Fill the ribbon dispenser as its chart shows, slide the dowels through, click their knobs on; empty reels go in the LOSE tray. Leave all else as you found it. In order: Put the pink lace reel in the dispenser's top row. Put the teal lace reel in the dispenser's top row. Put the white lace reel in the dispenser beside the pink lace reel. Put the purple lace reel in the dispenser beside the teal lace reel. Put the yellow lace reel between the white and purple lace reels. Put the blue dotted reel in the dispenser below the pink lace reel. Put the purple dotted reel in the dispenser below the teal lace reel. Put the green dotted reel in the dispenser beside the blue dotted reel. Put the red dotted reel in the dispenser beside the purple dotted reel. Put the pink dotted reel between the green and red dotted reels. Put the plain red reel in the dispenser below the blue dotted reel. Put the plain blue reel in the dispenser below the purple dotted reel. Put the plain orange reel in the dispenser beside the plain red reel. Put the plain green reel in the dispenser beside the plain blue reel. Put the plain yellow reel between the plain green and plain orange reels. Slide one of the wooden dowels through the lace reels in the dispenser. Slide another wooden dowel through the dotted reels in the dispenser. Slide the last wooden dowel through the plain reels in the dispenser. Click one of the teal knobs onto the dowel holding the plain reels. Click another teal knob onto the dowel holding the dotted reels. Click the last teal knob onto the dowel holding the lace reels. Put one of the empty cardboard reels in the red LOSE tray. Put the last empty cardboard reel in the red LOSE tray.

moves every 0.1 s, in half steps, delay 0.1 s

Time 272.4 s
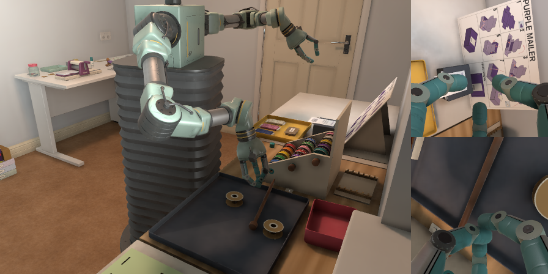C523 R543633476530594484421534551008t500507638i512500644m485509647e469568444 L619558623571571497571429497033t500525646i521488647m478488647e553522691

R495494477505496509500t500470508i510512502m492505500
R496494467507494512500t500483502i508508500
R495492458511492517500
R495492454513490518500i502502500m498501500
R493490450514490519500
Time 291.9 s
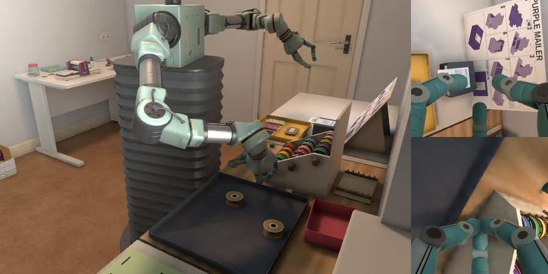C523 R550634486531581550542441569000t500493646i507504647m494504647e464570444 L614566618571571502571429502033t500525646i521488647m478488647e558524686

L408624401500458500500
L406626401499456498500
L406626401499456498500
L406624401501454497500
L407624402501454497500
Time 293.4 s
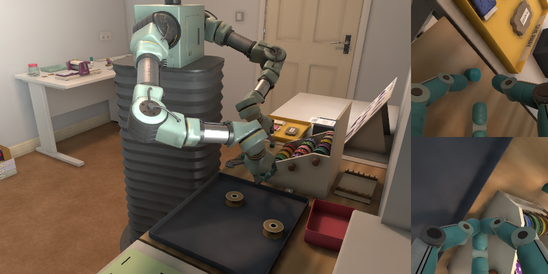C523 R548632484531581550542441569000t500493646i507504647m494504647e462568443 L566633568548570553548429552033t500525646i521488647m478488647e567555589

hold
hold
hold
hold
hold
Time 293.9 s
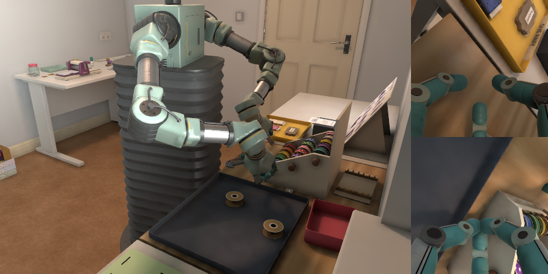C523 R548633484531581550542441569000t500493646i507504647m494504647e462568443 L566634567547571553547429552033t500525646i521488647m478488647e566556589

L493490497
L486478490
L473460475
L461444460
L453432451
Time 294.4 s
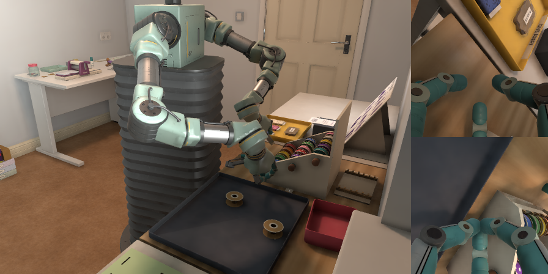C523 R548633484531581550542441569000t500493646i507504647m494504647e462568443 L564632565547571553547429552033t500525646i521488647m478488647e566554586

L452428450500498500500
L459438460
L469454472e484468463
L482472486e490486480
hold
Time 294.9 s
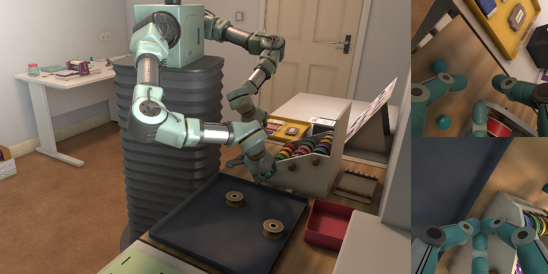C523 R548633484531581550542441569000t500493646i507504647m494504647e462568443 L556620556547571553547429553033t500525646i521488647m478488647e563542575

hold
hold
hold
L506498506496508505500
L517502513493518511500
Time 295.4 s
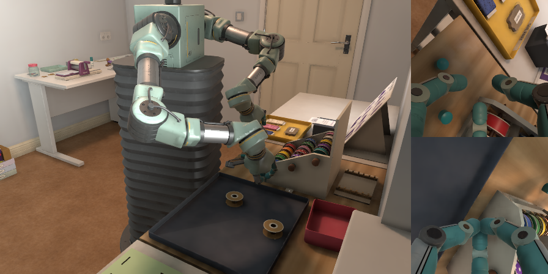C523 R548633484531581550542441569000t500493646i507504647m494504647e462568443 L555618555547571553547429553033t500525646i521488647m478488647e562541574

L537506526487534525500
L555512539482548535500
L567514548478558540500
L574512551474562542500e532610723
L575512550474562542500
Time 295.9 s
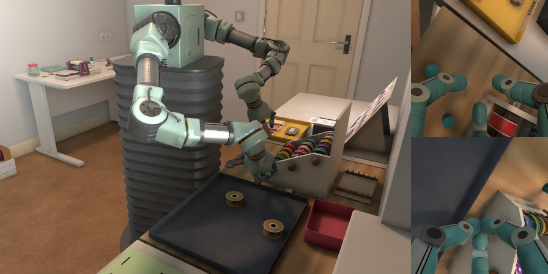C523 R548633484531581550542441569000t500493646i507504647m494504647e462569443 L564621560542585532573447543033t500525646i521488647m478488647e571549595

L575510550476562541500
L577510551478562537500
L574512551478566533500
L568516549476572526500
L542518545476578510500
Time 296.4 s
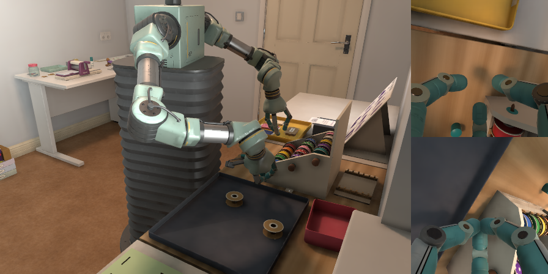C523 R548632484531581550542441569000t500493646i507504647m494504647e462569443 L577625568523597503596476513033t500525646i521488647m478488647e569567634

L509518537475582494500
L467518527476582477500
L436518518475580466500
L414518513476580461500
L406518511475578459500
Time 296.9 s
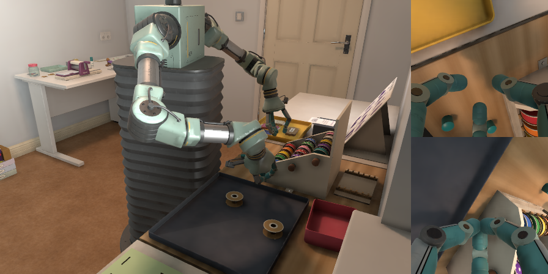C523 R548632484531581550542441569000t500493646i507504647m494504647e462569443 L576629573525594475588468465033t500525646i521488647m478488647e559574657

L405518510475578459500
L405518510474578457500
Rt500505498 L409518509475576459500
L414516509477570463500
L427512508479558470500
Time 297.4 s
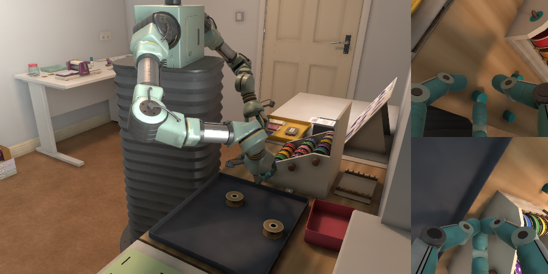C523 R548632484531581550542441569000t500493646i507505647m494504647e462569443 L558633574528579446548440436033t500525646i521488647m478488647e544578675

L445508506484544477500
Rt500504498 L465504505489528486500
L482502502
L492500503498506497500
hold
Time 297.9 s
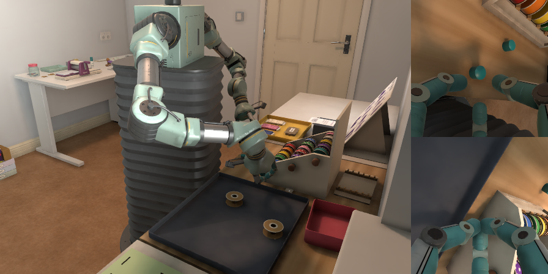C523 R548632484531581550542441569000t500494646i507505647m494505647e462569443 L549634575522571433523429433033t500525646i521488647m478488647e538576682

L498498501
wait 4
L500498500
hold
hold
hold
L501500497
L500504493
L503510486
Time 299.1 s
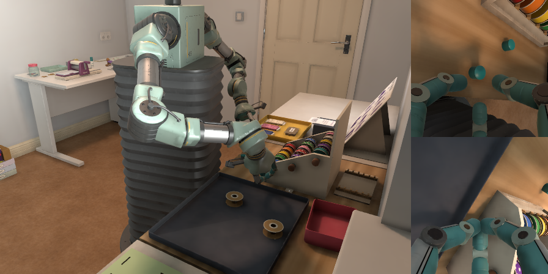C523 R548632484531581550542441569000t500494646i507505647m494505647e462569443 L549634574522571433522429433033t500525646i521488647m478488647e538576682

Rm505498497 L506514480
L508520471
L509524466
L511526465
L511524468
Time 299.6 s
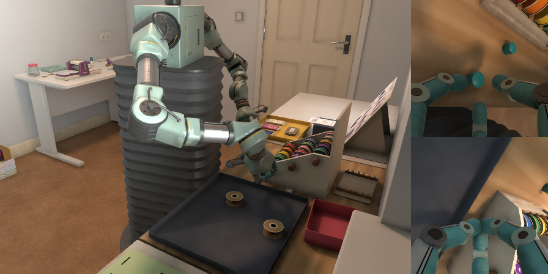C523 R548633484531581550542441569000t500494646i507505647m493505647e462569443 L550638570522571433522429433033t500525646i521488647m478488647e539580678

L508518474
L504510483
hold
L498500497
hold
